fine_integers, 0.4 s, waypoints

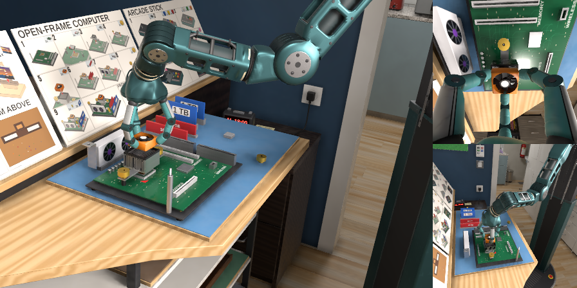R 561 -41 122, 1 -1 -100, -48 87 -1, 51, tips 0 -35 152, 31 18 152, -27 16 151. Base. Camera 478 946 563, -8 -91 -41, -100 5 7
56078,-4062,12234,-7857,30368,-137,5145,0,-3528,15182,3075,1775,15155,-2710,1565,15110,0,0,0

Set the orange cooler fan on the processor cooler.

56380,-3825,11681,-8031,30361,-85,3651,0,-2353,14856,1671,673,14648,-1716,868,14718,-1,0,0
